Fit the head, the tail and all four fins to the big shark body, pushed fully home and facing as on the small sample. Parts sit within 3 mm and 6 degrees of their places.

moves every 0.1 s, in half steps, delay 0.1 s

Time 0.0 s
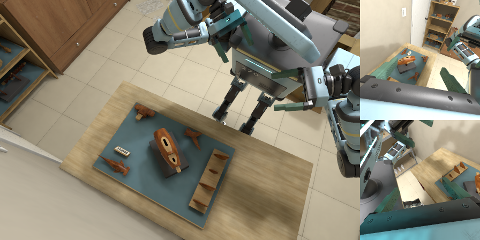C566 R555639376552558437420508441110e475664419 L573632331409540511515507599110e650669285

hold
R501494501 L501494501
R503478503499500501500e500474516 L503478503499500501500e511474504
R504460504e503456527 L504458504e521454508
R505446506499500501500e504444531 L505444506499500501500e525440513
R503444503499500501500e507444529 L502442506499500501500e520440514
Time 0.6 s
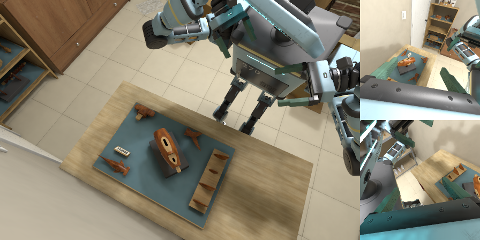C566 R555633377552558437420507441110e475659422 L574625332409539511515508599110e652663286

R501448501e508450527 L501446501e519446515
R500456503e508458527 L500456500e523454517
R500460500e510462529 L500462500e523460517
R499464499e512466529 L499466499e523464520
R497472497501500499500e514474533 L498474494501500499500e526472523
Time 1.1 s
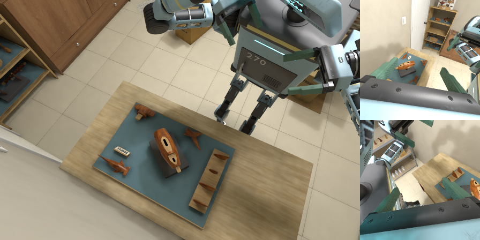C566 R556620378551558436420506441110e477645429 L574611333408539510515509598110e658649290

R493486493503500497500e512488535 L495490491503500497500e526484523
R494502490 L494506490e516498512
L493510493
L497504497501500499500
hold
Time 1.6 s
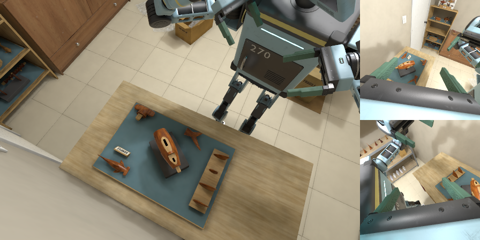C566 R554618376552558437420508441110e480643435 L573611331409540511515506599110e662646294

R501496504500500500500
B502499501
B509495504
B520488508
B532481512
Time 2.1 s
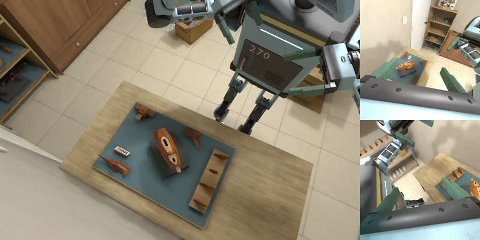C566 R554618375552558438420508440110e478643434 L572610331409540510514507599110e661646294

B542476516
B549472520
B553470522
B555470522
B553471521
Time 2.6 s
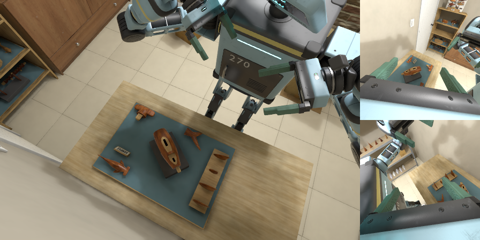C566 R530618359557558442424508435110e454643415 L551610316408540504508507599110e646646286

R500500497 B548473519
B540477516
B531482512
B519489508
B508495504
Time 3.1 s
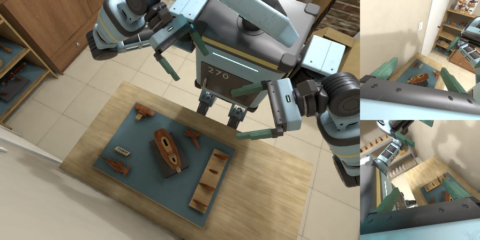C566 R509618342560558445429509430110e428643390 L533610300408540499501507600110e628646276

hold
hold
hold
hold
hold
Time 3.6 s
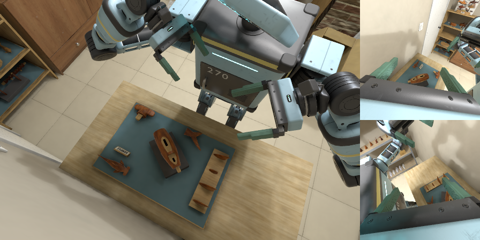C566 R510618343560558445429508430110e428643390 L534610301408540498501507600110e628646277

hold
hold
R504520496499490499460 L501526489499504493460
R506544486496480498460 L499554474498508489460
R510572475495476497460 L497580460498512486460
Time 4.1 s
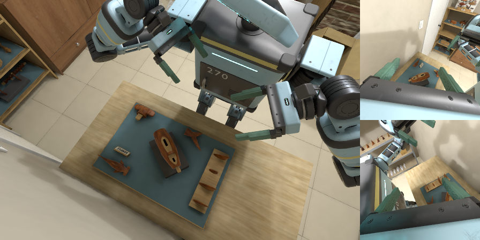C566 R511622342565557449434508425094e428648390 L534616299410544501504507600086e629649277

R514588471493474498460 L498590456498512486460
R517600471493476498460 L499596453498510486469
R520602474496478498500 L499596453498510486500
R521604476497482500500 L499598453498508486500
R520604474497486500500 L497598452498508489500
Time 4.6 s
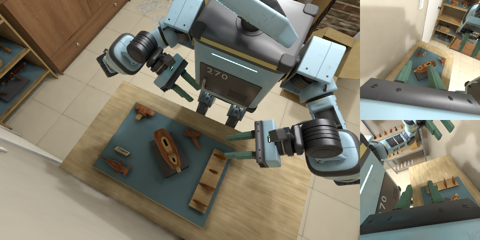C566 R515649334575553461451505413040e431672392 L533641286417556508515508598040e635663280

R521604476499488501500 L497598452498508489500
R524604476499490501500 L499598453498508489500
R525602477499492501500 L499598453497508487500
R525602477499492501500 L499598453498508486500
R527602479498494504500 L499598453498508486500
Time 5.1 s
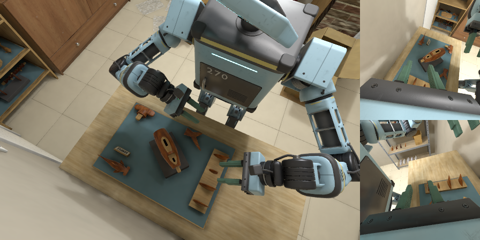C566 R522677328578553468460503408040e438689396 L533668273425565514524508597040e637673283

R528604478498496504500 L499600453498508489500
R531604478500498503500 L498600456498508489500
R531604478501498504500 L500600457497508487500
R532602479501500504500 L500602457497508484500
R533602476501502504500 L498602459497508484500
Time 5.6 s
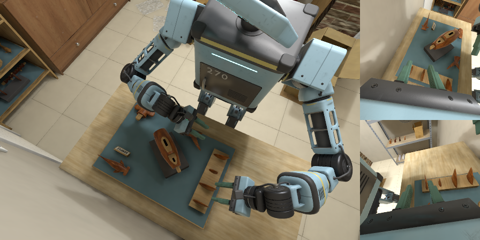C566 R530702323577556470463502407040e445699398 L533692263434573518532506595040e634678284

R534600475502504506500 L495602461497508484500
R536600474502506509500 L497602463497508484500
R537598472502510509500 L496600469497510481500
R538590474502512509500 L493596474496512480500
R534568478502510509500 L490576485495510483500
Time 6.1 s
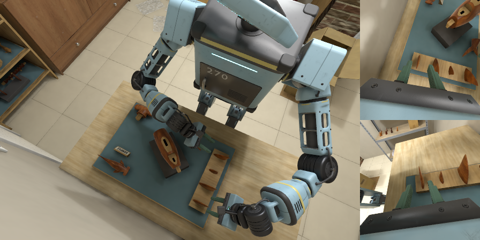C566 R541732316571562467457501410040e459711397 L531722253450584522543502590040e622683285

R525546483502508506500 L490552495497506487500
R513522491 L494526500
hold
R500500500
L500500500
R501502499 L499504501
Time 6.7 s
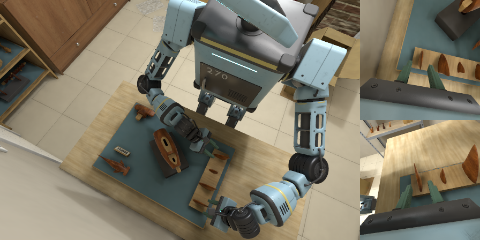C566 R544738314569564465454501411040e463713395 L530730252455587522545501589040e617684285

R510512499500500503500 L493518507
R521522497 L485534513500502500500
R527526495500498500500 L481546517
R526524490500498500500 L478548517
R522522491 L478546514
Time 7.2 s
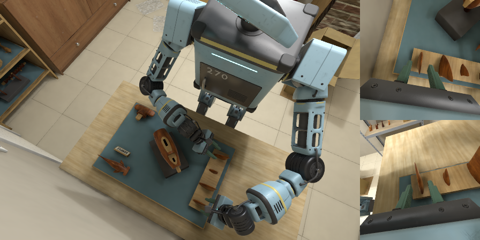C566 R549742313568565466455500411040e467715393 L527737255455587523546501589040e614688287

R519518491 L480540510
R515514492 L484530509
R513510494 L490524506
R507506496 L494514502
hold
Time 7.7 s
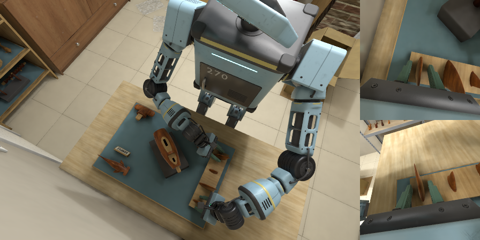C566 R553746311568565466455500411040e471716392 L522746258455587523546500589040e610690289

hold
R500500500500500500460 L500498500501500499460
hold
hold
hold
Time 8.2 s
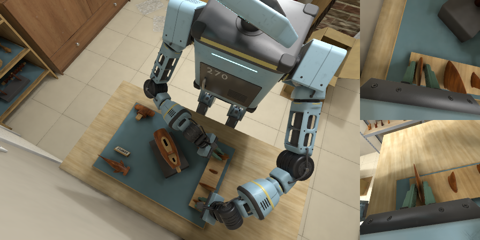C566 R553747311568565466455500411015e471716392 L522746258456587523546500589015e609690289

hold
hold
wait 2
R500468500 L500468500
R496434501 L500438500499500501500
R483414502501504499500 L499436501491504508500
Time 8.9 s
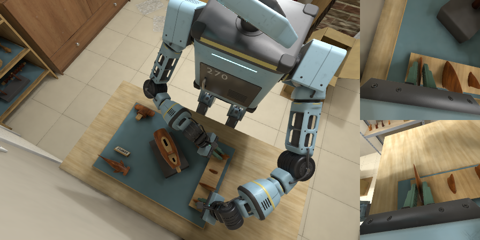C566 R553740310568565465455500411015e469715390 L522740258455587522546500589014e611688287

R468414507505508493500 L498458507484508515500
R444418507506510489500 L498472507480510520500
R427424506506510489500 L497476505479510521500
R419430502506510489500 L497480508479510521500
R414434499508510488500 L496480511477510523500
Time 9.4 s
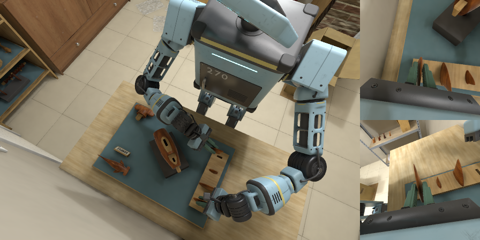C566 R540720312570561463448507415015e461711392 L522732259444582513550521584014e619689287

R410440495509510486500 L498482513477510523500
R407446492511512488500 L496482514477510523500
R404452489512512487500 L496482517479510521500
R403456487512512484500 L499482520479510521500
R402462486514512482500 L500482524480510523500
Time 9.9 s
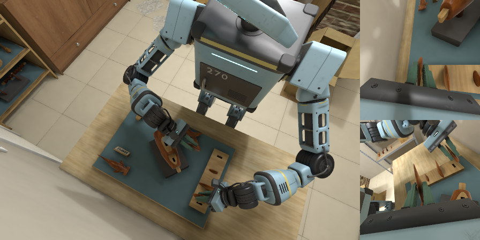C566 R515705310573556461441522423015e448702397 L521727263429571502551548571014e629692291

R399472483517512480500 L500484527479508524500
R400484484520512477500 L497484530477508523500
R402496486521512476500 L498486534479510521500
R410510489521512473500 L498486540479510521500
R421522492523512472500 L497488542477510523500
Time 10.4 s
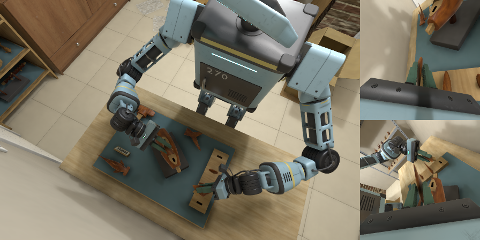C566 R486701306580546461441550437015e441696401 L521722271415553496543573553014e640696297

R432534496524510473500 L496490549477510523500
R442538498524510473500 L497492554480510523500
R453542501524510473500 L495494561480510523500
R459544505524508473500 L493496568479510524500
R467544508524506473500 L490500576477508523500
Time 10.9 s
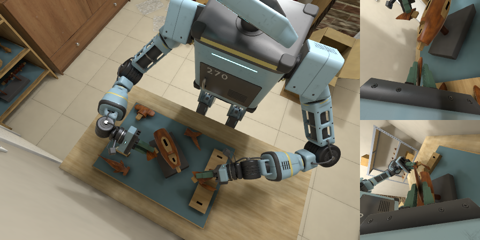C566 R470711306587533462452577457015e443697401 L519720287406532495529590533014e646702305

R473544508523506472500 L487504581479508521500
R480542510523506472500 L483506587480508523500
R484540512523506472500 L482510591482510522500
R488534511524504473500 L479512591482508519500
R494530511524504473500 L475512589483508517500
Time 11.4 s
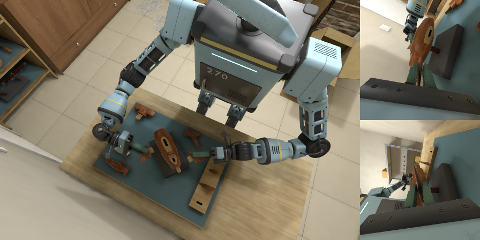C566 R465721309591518463471593475015e445700399 L516722307401515498514598515014e646710316

R498526510523504472500 L468514587483508517500
R502524511524504470500 L464516583485508516500
R504516510523504472500 L457514573486506515500
R506512510521504473500 L452512561486506515500
R511508509517502480500 L454506535489504512500
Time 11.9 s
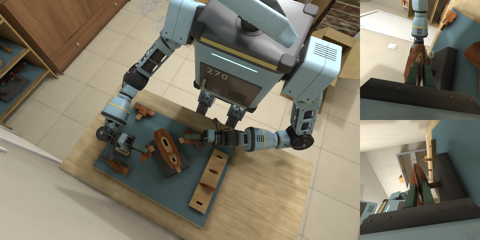C566 R466727312592501461499600499015e449704398 L504726331400498504498600499014e636721328

R512504508511500485500 L463502509493504507500
R510500505506500492500 L480500499
L493500498
hold
hold
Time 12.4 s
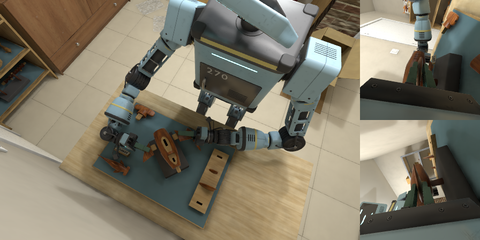C566 R468728313592496461506600505015e450705399 L499726332400495506495600496014e630721326

R505500503 L496502496500498500500
R511498506 L489504491499496499500
R515498508 L486502491499496499500
R515498508e509512516 L485500492
R521498508 L479500492
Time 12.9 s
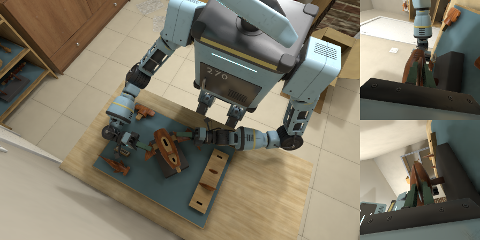C566 R470727314592497460506600505015e451707403 L497727330400496504496600495014e628722327

R526498509 L476498491
R526498509 L475498490
hold
hold
hold
R521500506 L478498490500500500500
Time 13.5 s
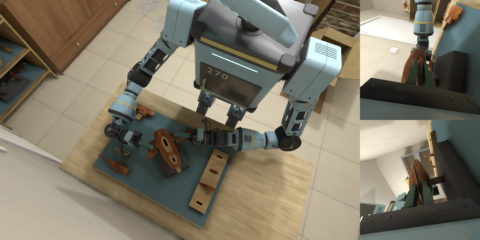C566 R472727315591497459505600505014e452708405 L495727329400496504496600495014e626722326

R526498509 L468498485
R526498509 L468498485
R525498507 L470498487
R521500506499496499500
hold
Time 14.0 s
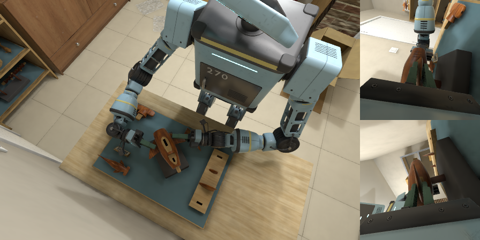C566 R474727316591497459505600505014e452709408 L492727328400495504495600495014e623721324

R510500502 L490500495500500500500
R503500500 L500500497
R500500500 L503500500
R497500500 L504500499
hold
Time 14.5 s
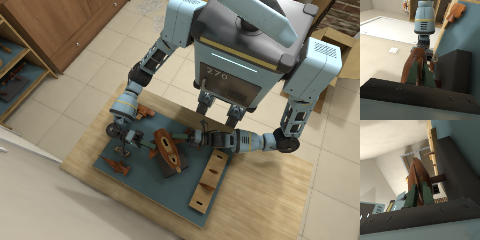C566 R474727316592496460506600504015e452709407 L492726328400495505495600495014e623721324

hold
hold
Le505496493
hold
R497500500 Le504494489
Le504494486
